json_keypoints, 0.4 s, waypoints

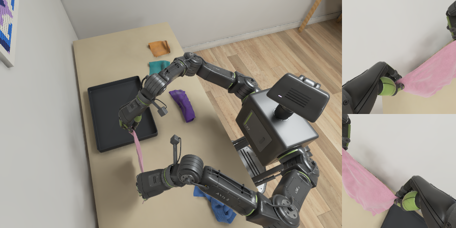R 638 -141 1090, 14 8 -99, 98 13 15, 0, tips 13 39 125, 20 50 125, 4 49 125, -13 47 122, -27 49 110. L 638 90 1095, 15 -9 -99, -98 14 -16, 0, tips 16 -42 125, 22 -54 126, 4 -46 125, -13 -47 122, -28 -49 110. Base. Camera 618 275 1835, -18 -49 -85, -94 33 0
{"right": {"points": [621.8, -150.2, 1208.2, 628.4, -141.8, 1088.3, 648.0, -139.2, 1091.2], "thumb": [13.5, 39.4, 125.0], "index": [20.4, 50.0, 125.5], "middle": [4.0, 49.1, 125.1], "ring": [-12.7, 47.3, 122.0], "little": [-27.4, 49.2, 109.6]}, "left": {"points": [620.8, 100.3, 1213.5, 628.4, 91.0, 1093.7, 648.0, 88.3, 1096.8], "thumb": [15.9, -41.7, 124.9], "index": [21.9, -53.9, 126.2], "middle": [3.6, -46.5, 124.9], "ring": [-12.6, -46.8, 121.7], "little": [-28.0, -49.0, 109.5]}, "base": [0.0, 0.0, 0.000]}

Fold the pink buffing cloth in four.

{"right": {"points": [642.9, -149.6, 1202.0, 647.9, -141.3, 1082.0, 667.9, -138.6, 1084.7], "thumb": [16.9, 59.7, 117.5], "index": [19.5, 38.2, 121.3], "middle": [4.8, 45.4, 123.5], "little": [-27.4, 49.9, 109.5]}, "left": {"points": [641.0, 100.2, 1207.6, 647.5, 91.3, 1087.7, 667.1, 88.5, 1090.6], "thumb": [16.5, -61.7, 116.7], "index": [20.3, -41.6, 121.3], "middle": [4.4, -42.2, 122.7], "ring": [-12.6, -47.3, 121.7], "little": [-27.9, -49.7, 108.7]}, "base": [0.1, 0.0, 0.000]}
